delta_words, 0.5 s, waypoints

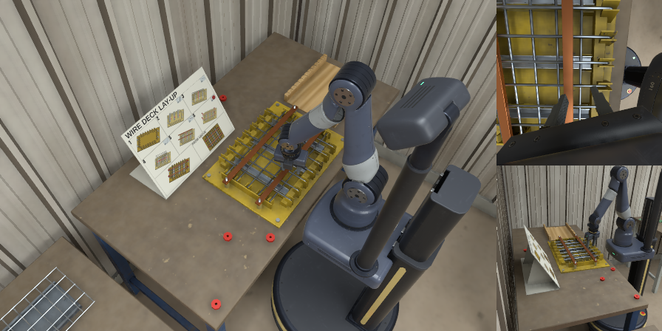R 158 1291 906, 10 99 13, 94 -5 -33, 46. Base. Camera 2220, 0 81 58, 100 0 0

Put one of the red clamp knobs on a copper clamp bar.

R left 46 near 133 tipnear 6 ccw 42 tipright 4 B500500500
